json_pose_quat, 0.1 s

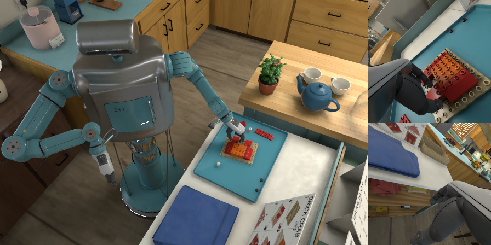R 352 -122 983, 0 0 -100, 99 16 0, 54, tips 15 0 124, 16 95 125, 6 43 74. L 201 470 856, 0 0 -100, -55 -84 0, 20, tips 15 -23 124, 16 -70 125, 7 -45 63. Base. Camera 1050 115 2130, -62 8 -78, 19 98 -6
{"right": {"position": [0.352, -0.122, 0.983], "rotation": [0.000, 0.649, 0.761, 0.002], "gripper": 0.054, "thumb": [0.015, 0.000, 0.124], "index": [0.016, 0.095, 0.125], "middle": [0.006, 0.043, 0.074]}, "left": {"position": [0.201, 0.470, 0.856], "rotation": [0.002, -0.958, 0.286, -0.001], "gripper": 0.020, "thumb": [0.015, -0.023, 0.124], "index": [0.016, -0.070, 0.125], "middle": [0.007, -0.045, 0.063]}, "base": [0.000, 0.000, 0.000]}

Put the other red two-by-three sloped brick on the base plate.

{"right": {"gripper": 0.055, "thumb": [0.015, -0.001, 0.124]}, "left": {"position": [0.204, 0.477, 0.872], "rotation": [0.013, -0.958, 0.286, -0.004], "gripper": 0.029, "thumb": [0.015, -0.016, 0.124], "index": [0.016, -0.076, 0.125], "middle": [0.007, -0.044, 0.069]}}
